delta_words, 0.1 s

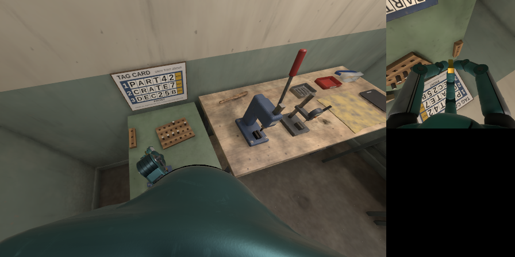R -243 661 253, -56 63 54, -67 -73 16, 13, tips 0 -14 152, 13 8 152, -13 7 152. Base. Camera 787, 0 84 54, 100 0 0

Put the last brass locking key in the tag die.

R right 8 up 1 near 16 tipaway 8 ccw 14 tipright 14 close 13t500506497i493496496m507496496 B500500500
